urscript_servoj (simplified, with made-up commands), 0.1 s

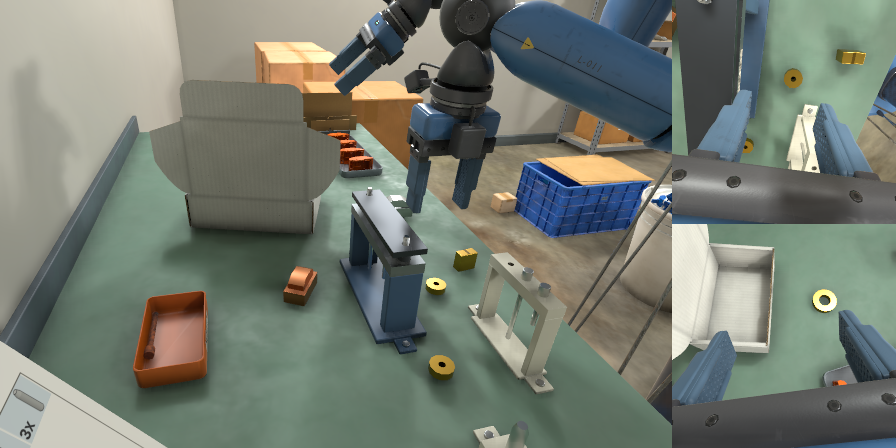R joints 11 6 112 4 -72 161, 608 -299 252, 72 -6 -69, 8 -98 17, 94. L joints -23 14 96 3 -108 126, 487 31 155, 2 -7 -100, -98 -21 0, 58. Torso joints 830. Base. Camera 646 540 399, -4 -87 -49, -100 3 3
right: servoj([0.1837, 0.1108, 1.9579, 0.0707, -1.2652, 2.8113])
right: rq_move(0)
left: servoj([-0.3973, 0.2527, 1.6740, 0.0590, -1.8833, 2.2025])
left: rq_move(99)
set_torso([0.830])
set_base([0.000, 0.000, 0.0000])

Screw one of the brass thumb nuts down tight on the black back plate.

right: servoj([0.1829, 0.1113, 1.9576, 0.0703, -1.2655, 2.8120])
left: servoj([-0.4340, 0.2355, 1.5904, -0.0012, -1.8297, 2.2196])
left: rq_move(120)
